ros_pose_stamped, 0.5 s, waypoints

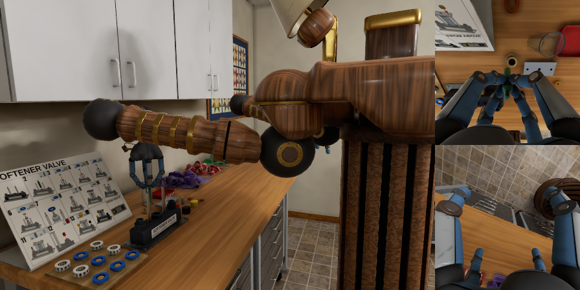R 248 -723 1132, 0 0 -100, 25 97 0, 195, tips 0 -110 179, 109 0 179, 0 109 179, -109 0 179. L 720 30 1076, 0 0 -100, 78 -63 0, 16, tips 0 18 178, 18 0 177, 0 -18 178, -18 0 177. Base. Camera -104 876 1411, 50 -85 -15, -87 -50 -3
right_pose: {position: {x: 0.2476, y: -0.7234, z: 1.1322}, orientation: {x: -0.123, y: -0.992, z: -0.001, w: 0.001}}
right_gripper: {position: 0.1954}
right_thumb: {thumb_x: 0.0000, thumb_y: -0.1096, thumb_z: 0.1789}
right_index: {index_x: 0.1094, index_y: 0.0000, index_z: 0.1790}
right_middle: {middle_x: 0.0000, middle_y: 0.1094, middle_z: 0.1790}
right_ring: {ring_x: -0.1094, ring_y: 0.0000, ring_z: 0.1790}
left_pose: {position: {x: 0.7200, y: 0.0304, z: 1.0764}, orientation: {x: -0.903, y: -0.431, z: -0.003, w: 0.000}}
left_gripper: {position: 0.0162}
left_thumb: {thumb_x: 0.0000, thumb_y: 0.0178, thumb_z: 0.1781}
left_index: {index_x: 0.0181, index_y: 0.0000, index_z: 0.1773}
left_middle: {middle_x: 0.0000, middle_y: -0.0180, middle_z: 0.1780}
left_ring: {ring_x: -0.0179, ring_y: -0.0001, ring_z: 0.1771}
base: {forward: 0.0000, left: 0.0000, turn_left: 0.000}

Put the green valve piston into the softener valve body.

right_pose: {position: {x: 0.2471, y: -0.7225, z: 1.1329}, orientation: {x: -0.123, y: -0.992, z: -0.001, w: 0.001}}
left_pose: {position: {x: 0.5875, y: 0.1435, z: 1.1360}, orientation: {x: -0.903, y: -0.431, z: 0.000, w: 0.001}}
left_gripper: {position: 0.0013}
left_thumb: {thumb_x: 0.0000, thumb_y: 0.0056, thumb_z: 0.1714}
left_index: {index_x: 0.0010, index_y: 0.0001, index_z: 0.1677}
left_middle: {middle_x: 0.0000, middle_y: 0.0006, middle_z: 0.1674}
left_ring: {ring_x: -0.0010, ring_y: 0.0000, ring_z: 0.1677}
